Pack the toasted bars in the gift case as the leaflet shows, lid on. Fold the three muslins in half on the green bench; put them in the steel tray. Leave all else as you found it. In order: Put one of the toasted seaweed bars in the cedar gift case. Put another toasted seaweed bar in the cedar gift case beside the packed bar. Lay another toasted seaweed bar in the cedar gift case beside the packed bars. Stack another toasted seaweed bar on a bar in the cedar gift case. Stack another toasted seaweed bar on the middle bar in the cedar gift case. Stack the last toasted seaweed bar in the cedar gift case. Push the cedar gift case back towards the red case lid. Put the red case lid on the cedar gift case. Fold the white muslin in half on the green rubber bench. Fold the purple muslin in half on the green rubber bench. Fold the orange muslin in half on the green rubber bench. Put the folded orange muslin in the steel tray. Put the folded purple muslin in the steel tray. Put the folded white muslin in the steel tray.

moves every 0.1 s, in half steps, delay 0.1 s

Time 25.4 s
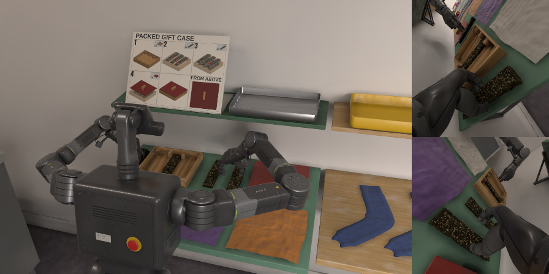C530 R521745593506597524403499526057t515511624i524583625m507583625r490541566l479539559e567704506 L408751636507597523404500527036t516480625i524429625m507429625r490459558l478459553e341716571

hold
hold
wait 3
R498498500
hold
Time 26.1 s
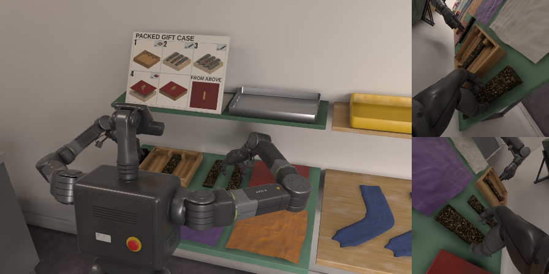C530 R523746593506597523403499526057t515511624i524583625m507583625r490541566l479539559e567704505 L408751636507597523404500527036t516480625i523429626m507429625r490458557l478459552e341716571

hold
hold
L500490498
L501480496
L502466496502500500500
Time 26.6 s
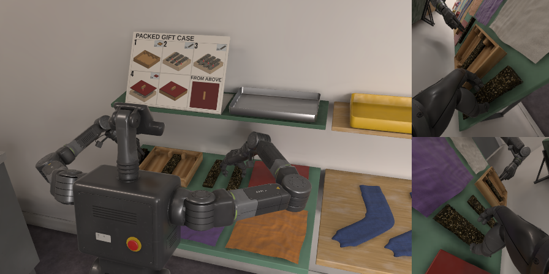C530 R523746593506597523403499526057t515511624i524583625m507583625r490541566l479539559e567704505 L408751636507597523404500527036t516480625i523429626m507429625r490458557l478459552e341716571

L503458492
L514458488
L524466483
L541480479500498500500
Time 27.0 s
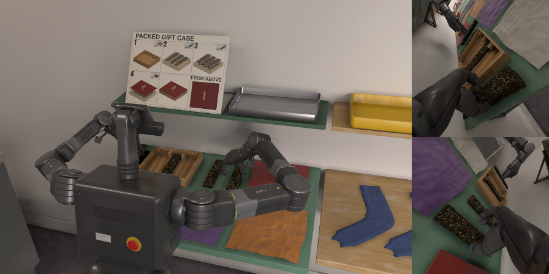C530 R523746593506597523403499526057t515511624i524583625m507583625r490541566l479539559e567704505 L409744635507597524404500527036t516480625i523429626m507429625r490458557l478459552e341714572

L550492474
L556498473500498500500
L558498475500498500500
L559500477
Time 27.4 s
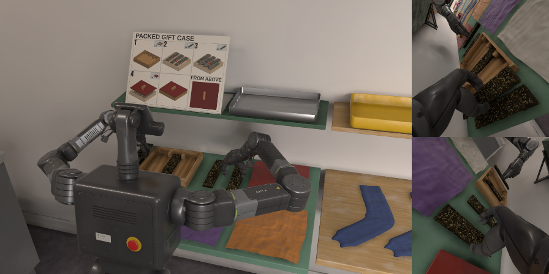C530 R523746593506597523403499526057t515511624i524583625m507583625r490541566l479539559e567704505 L418742631506597524403499526036t516480625i523429626m507429625r490458557l478459552e343714573

L559500483e528502518
L554502489
L550500490
L535498492
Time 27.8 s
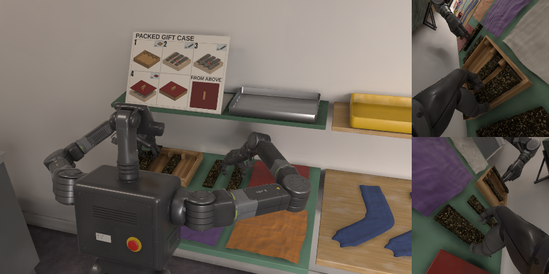C530 R523746593506597523403499526057t515511624i524583625m507583625r490541566l479539559e567704505 L429742627506597524403499526036t516480625i523429626m507429625r490458557l478459552e348715576

L523498495
L510498497
hold
hold
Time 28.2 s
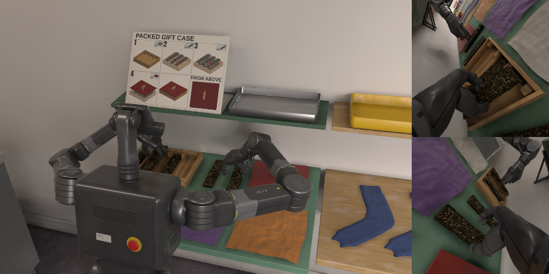C530 R523746593506597523403499526057t515511624i524583625m507583625r490541566l479539559e567704505 L435742626506597524403499526036t516480625i523429626m507429625r490458557l478459552e352716578

L498498498
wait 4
L498498500
hold
L498498498
hold
L498498498
hold
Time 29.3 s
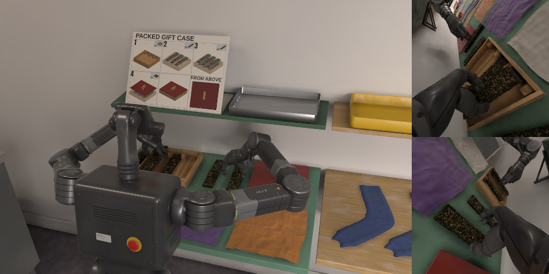C530 R523746593506597523403499526057t515511624i524583625m507583625r490541566l479539559e567704505 L435742626506597524403500526036t516480625i523429626m507429625r490458557l478459552e352716578

R498498498 L498500498
R499500496500502500500 L498504498
R499504496 L500508498
R499506496500502498500 L500510498500498500500
R499506496 L500510498
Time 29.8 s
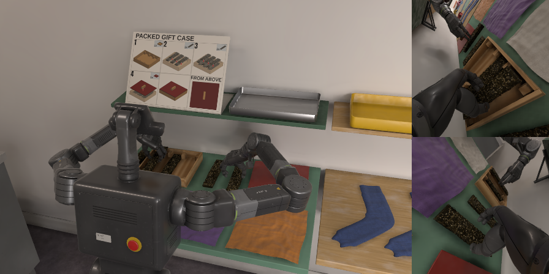C530 R523747592506597523404499527057t515511624i524583625m507583625r490541566l479539559e568704505 L435744626506597524403500526036t516480625i523429626m507429625r490458557l478459552e351716578

R499504496500502500500 L498510498
R500504498 L498510498500500500500
R500504498 L498510498
R498506500 L498510498
